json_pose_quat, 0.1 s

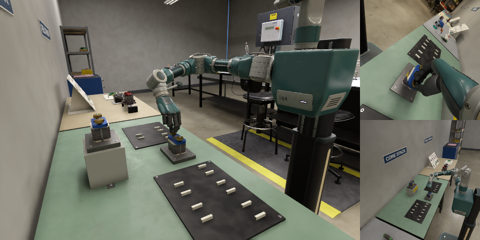R 449 -255 96, 0 1 -100, -5 100 1, 5, tips 12 34 124, 23 53 123, 6 55 124, -10 40 66, -21 39 60. Base. Camera 780 460 390, -43 -85 -31, -89 46 -3
{"arm": {"position": [0.449, -0.255, 0.096], "rotation": [0.001, -0.026, 1.000, 0.006], "gripper": 0.005, "thumb": [0.012, 0.034, 0.124], "index": [0.023, 0.053, 0.123], "middle": [0.006, 0.055, 0.124], "ring": [-0.010, 0.040, 0.066], "little": [-0.021, 0.039, 0.060]}, "base": [0.000, 0.000, 0.000]}

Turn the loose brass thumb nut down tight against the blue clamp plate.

{"arm": {"position": [0.446, -0.259, 0.073], "rotation": [-0.005, 0.164, 0.986, -0.002], "gripper": 0.000, "thumb": [0.016, 0.044, 0.122], "index": [0.023, 0.056, 0.124], "middle": [0.006, 0.054, 0.124], "ring": [-0.010, 0.040, 0.064], "little": [-0.021, 0.039, 0.057]}}
